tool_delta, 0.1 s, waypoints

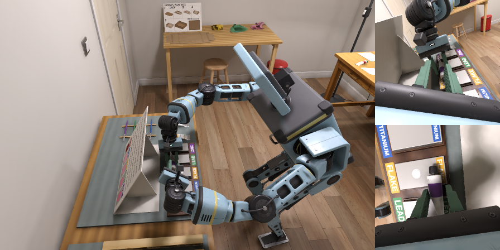R -86 913 841, 5 95 -30, -99 1 -15, 34. L -69 804 727, -6 20 98, 86 51 -5, 28. Base. Camera 972, -1 63 78, 100 1 0

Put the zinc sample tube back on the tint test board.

R500500499500500499494 L500500500500500502500 B500501500
